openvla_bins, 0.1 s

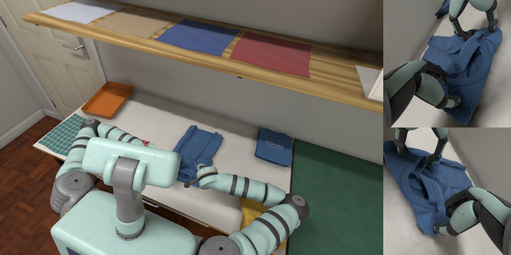R 37 229 894, -5 67 74, -3 -74 67, 34, tips 13 16 104, 18 62 106, 3 63 105. L -90 184 918, -5 67 74, -72 48 -50, 34, tips 13 -16 104, 18 -63 105, 3 -63 105. Base. Camera 1641, 5 -67 -74

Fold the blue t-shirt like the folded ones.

128 128 128 128 128 128 77 128 129 128 128 127 128 128 127 128 128 128 128 128 128 128 85 128 128 128 128 129 128 128 129 128 128 128 128
